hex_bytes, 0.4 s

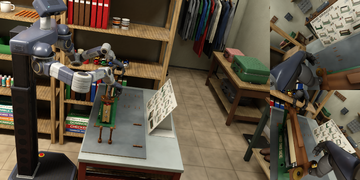R -21 880 1563, 0 100 0, 71 0 70, 48, tips 14 12 125, 24 74 125, 7 74 125, -10 41 66, -22 39 59. L -13 879 1908, 0 100 0, -97 0 -26, 47, tips 17 -13 125, 23 -75 125, 7 -75 125, -10 -40 66, -21 -39 60. Base. Camera 1114, 7 46 89, 99 -14 0

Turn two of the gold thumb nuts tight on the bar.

80B90B80380080080095B8048457F28008008008008008008008008008008008007F26FB80B8008008009327F87C87FA8008008008008008008008008008008008007FC802803
